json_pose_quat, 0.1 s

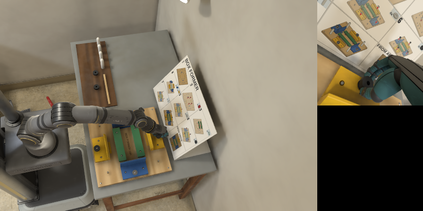R 610 -85 53, -2 1 -100, 96 -27 -2, 20, tips 10 23 104, 20 54 105, 5 56 105. Base. Camera 354 -593 1375, 20 44 -88, 97 -24 9
{"arm": {"position": [0.610, -0.085, 0.053], "rotation": [0.010, -0.796, -0.605, 0.006], "gripper": 0.020, "thumb": [0.010, 0.023, 0.104], "index": [0.020, 0.054, 0.105], "middle": [0.005, 0.056, 0.105]}, "base": [0.000, 0.000, 0.000]}

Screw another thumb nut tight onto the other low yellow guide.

{"arm": {"position": [0.611, -0.087, 0.054], "rotation": [0.000, -0.958, -0.288, 0.003], "gripper": 0.005, "thumb": [0.015, 0.049, 0.094], "index": [0.018, 0.042, 0.101], "middle": [0.005, 0.042, 0.099]}}
